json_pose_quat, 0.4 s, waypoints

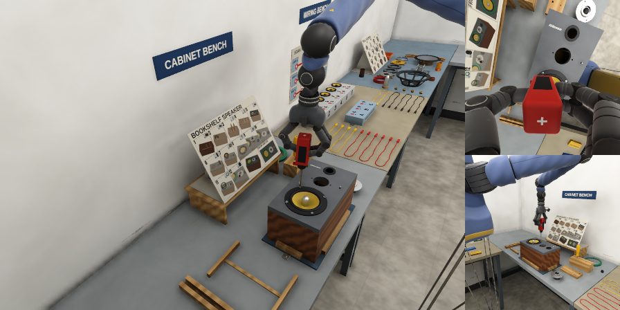R 617 -198 337, 2 0 -100, -100 -6 -2, 36, tips 0 -30 157, 15 28 159, -15 29 159. Base. Camera 437 629 890, 40 -73 -56, -90 -44 -6
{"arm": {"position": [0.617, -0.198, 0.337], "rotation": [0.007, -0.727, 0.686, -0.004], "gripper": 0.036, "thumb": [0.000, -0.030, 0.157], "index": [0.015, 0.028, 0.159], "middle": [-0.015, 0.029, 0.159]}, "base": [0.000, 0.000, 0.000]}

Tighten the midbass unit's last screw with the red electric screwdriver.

{"arm": {"position": [0.617, -0.200, 0.338], "rotation": [0.007, -0.725, 0.689, -0.003], "gripper": 0.021, "thumb": [0.000, -0.011, 0.149], "index": [0.015, 0.012, 0.153], "middle": [-0.015, 0.012, 0.152]}, "base": [0.000, 0.000, -0.001]}
